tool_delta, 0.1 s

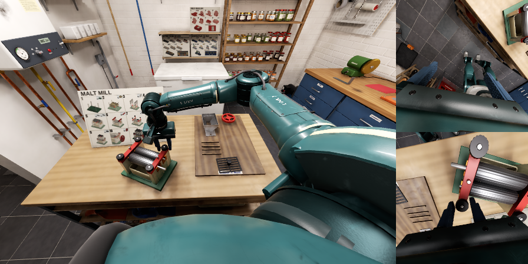R -142 429 366, 0 100 0, -99 0 -11, 35. L -372 196 2, 0 100 0, 85 0 53, 110. Base. Head -32 43. Camera 563, 0 68 73, 100 0 0

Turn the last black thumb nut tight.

R500500499500501445500 L500500499 B500500500 E501500
